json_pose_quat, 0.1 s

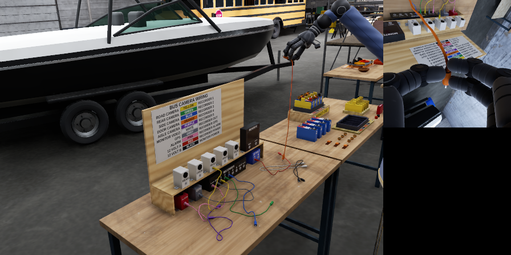R 523 -706 722, 67 30 -68, 24 77 59, 3, tips 0 -14 159, 15 9 159, -15 13 161. Base. Camera 553 1134 1012, 26 -90 -35, -97 -26 -5
{"arm": {"position": [0.523, -0.706, 0.722], "rotation": [0.313, 0.227, 0.887, 0.252], "gripper": 0.003, "thumb": [0.000, -0.014, 0.159], "index": [0.015, 0.009, 0.159], "middle": [-0.015, 0.013, 0.161]}, "base": [0.000, 0.000, 0.000]}

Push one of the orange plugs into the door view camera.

{"arm": {"position": [0.522, -0.705, 0.722], "gripper": 0.000, "thumb": [0.000, 0.000, 0.150], "index": [0.015, 0.000, 0.153], "middle": [-0.015, -0.001, 0.153]}}
